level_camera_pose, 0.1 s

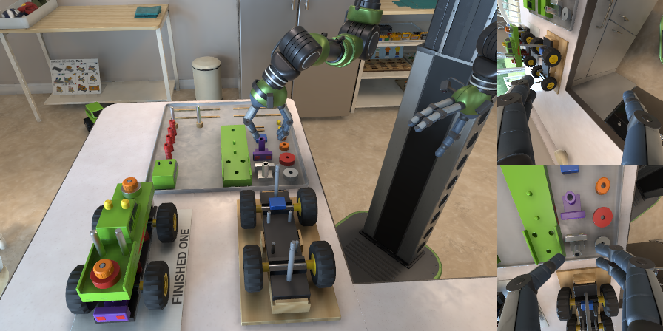R 50 517 779, 3 100 0, 100 -3 5, 46, tips 0 -32 146, 12 31 147, -12 31 147. L 422 467 681, -66 72 -23, 68 69 23, 126, tips 0 75 145, 12 -74 147, -12 -74 147. Base. Camera 1567, 0 63 78, 100 0 0
R513629445503600500600497505046t500500500i500500500m500500500 L605617420434572477568569523126t500500500i500500500m500500500 B500500500

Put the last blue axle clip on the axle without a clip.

R511636461502600500600498505046
